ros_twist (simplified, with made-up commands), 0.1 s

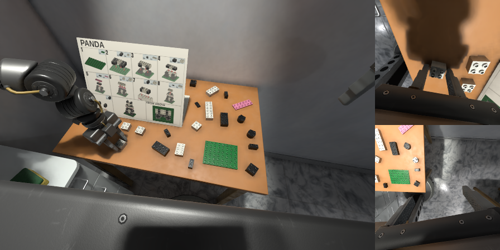R 371 -350 323, 0 0 -100, 18 -98 0, 110. L 351 298 22, -9 -23 -97, 94 -35 0, 40. Camera 120 7 539, 55 6 -83, 10 -99 0

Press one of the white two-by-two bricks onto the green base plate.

right_twist: {linear: {x: 0.000, y: 0.000, z: 0.000}, angular: {x: 0.00, y: 0.00, z: 0.00}}
right_gripper: {position: 0.110}
left_twist: {linear: {x: 0.000, y: 0.000, z: 0.000}, angular: {x: 0.00, y: 0.00, z: 0.00}}
left_gripper: {position: 0.000}
